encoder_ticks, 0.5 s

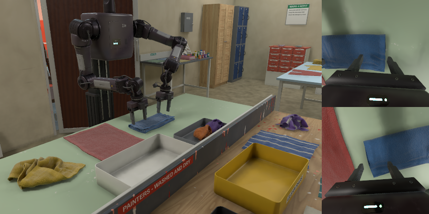R joints -10 -6 -7 106 -13 -96 27, 396 -123 61, 0 9 -100, 15 98 9, 72. L joints 67 35 -101 98 -63 -17 141, 395 97 59, -2 -11 -99, 15 98 -12, 72. Torso joints 845. Base. Camera 1298 -1048 562, -60 74 -31, 78 63 0
1935,1984,1969,3249,1903,957,2360,72,2813,2444,898,3163,1334,1850,3647,72,845,0,0,2048

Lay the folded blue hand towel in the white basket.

1918,1959,2001,3254,1859,967,2274,72,2789,2453,912,3175,1339,1822,3735,72,845,0,0,2048
